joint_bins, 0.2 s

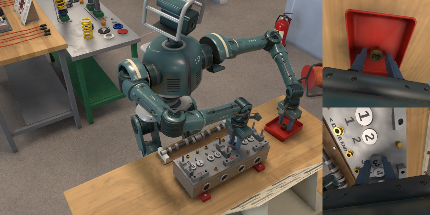R joints 90 0 -96 88 90 -84 -2, 390 89 130, 0 0 -100, 100 0 0, 29. L joints 67 87 -90 106 82 -68 -69, 351 458 34, 0 0 -100, -100 0 0, 44. Torso joints 417. Base. Camera 1086 -665 1162, -67 38 -64, 50 86 -2

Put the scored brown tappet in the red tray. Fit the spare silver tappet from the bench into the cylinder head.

126 128 127 128 126 129 128 0 128 128 128 128 128 128 128 103 128 128 128 128
